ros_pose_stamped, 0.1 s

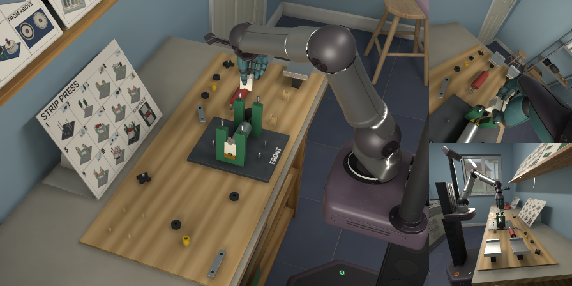R 474 -177 228, 1 -2 -100, 9 -100 2, 23, tips 15 27 124, 21 65 125, 4 66 125, -13 60 122, -27 62 110. Base. Camera 15 1202 1237, 28 -70 -66, -93 -38 0
pose: {position: {x: 0.4745, y: -0.1767, z: 0.2277}, orientation: {x: 0.999, y: 0.044, z: 0.006, w: 0.011}}
gripper: {position: 0.0229}
thumb: {thumb_x: 0.0147, thumb_y: 0.0274, thumb_z: 0.1243}
index: {index_x: 0.0211, index_y: 0.0647, index_z: 0.1254}
middle: {middle_x: 0.0040, middle_y: 0.0659, middle_z: 0.1253}
ring: {ring_x: -0.0128, ring_y: 0.0596, ring_z: 0.1219}
little: {little_x: -0.0270, little_y: 0.0616, little_z: 0.1096}
base: {forward: 0.0000, left: 0.0000, turn_left: 0.000}

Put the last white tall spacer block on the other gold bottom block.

pose: {position: {x: 0.4630, y: -0.1644, z: 0.2074}, orientation: {x: 1.000, y: -0.004, z: 0.001, w: 0.013}}
gripper: {position: 0.0081}
thumb: {thumb_x: 0.0158, thumb_y: 0.0359, thumb_z: 0.1221}
index: {index_x: 0.0211, index_y: 0.0587, index_z: 0.1244}
middle: {middle_x: 0.0041, middle_y: 0.0633, middle_z: 0.1248}
